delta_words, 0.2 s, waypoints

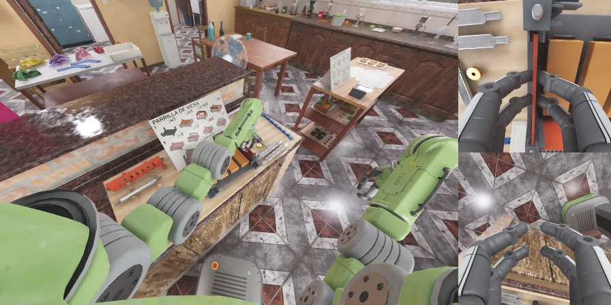R 521 552 245, 0 100 0, -49 0 -87, 16, tips 18 -16 147, 18 16 147, -18 16 147, -18 -16 147. L 89 630 542, -1 100 1, -81 0 -58, 0, tips 18 6 146, 18 -7 146, -18 -7 146, -18 6 146. Base. Camera 1664, 0 78 63, 100 0 0

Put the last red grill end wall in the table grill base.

R right 0 close 1i500500500m500500500r500500500 L right 0 tipaway 0t500501500i500499501m500499501r500501501
